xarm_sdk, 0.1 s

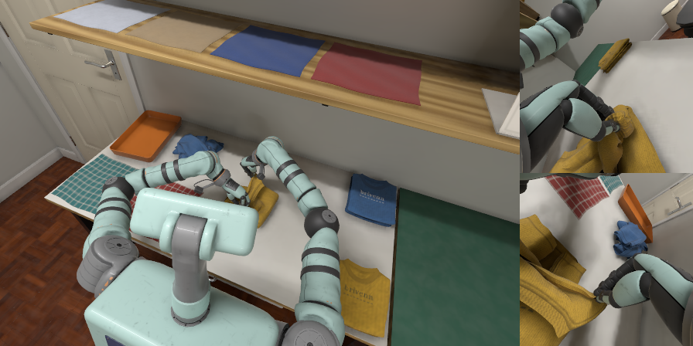R 631 110 885, 15 -11 -98, 15 98 -9, 0, tips 9 34 105, 17 35 103, 4 45 105. L 487 81 873, -1 -26 -97, 4 97 -26, 0, tips 12 -29 104, 18 -42 105, 3 -41 106. Base. Camera -2 -144 1641, 64 22 -74, 38 -92 5
right.set_servo_cartesian([631.1, 110.0, 884.8, -174.7, 9.6, 172.3])
right.set_gripper_position(0)
right.move_thumb(9.5, 34.1, 104.5)
right.move_index(17.3, 35.5, 103.0)
right.move_middle(4.0, 44.6, 104.7)
left.set_servo_cartesian([486.9, 81.4, 873.5, -165.0, -0.1, 177.6])
left.set_gripper_position(1)
left.move_thumb(12.4, -28.5, 104.1)
left.move_index(18.4, -41.6, 105.4)
left.move_middle(3.3, -40.8, 105.8)
base.move(0.0, 0.0, 0.0)

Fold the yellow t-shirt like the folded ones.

right.set_servo_cartesian([631.1, 117.6, 868.0, -174.6, 10.5, 171.8])
right.move_thumb(18.7, 73.7, 78.6)
right.move_index(14.8, 15.7, 89.5)
right.move_middle(4.1, 29.5, 96.6)
left.set_servo_cartesian([487.9, 87.1, 861.9, -164.0, -0.3, 177.5])
left.set_gripper_position(0)
left.move_thumb(18.2, -67.7, 81.0)
left.move_index(13.9, -13.3, 87.2)
left.move_middle(4.9, -25.8, 96.2)
base.move(0.1, -0.1, 0.0)
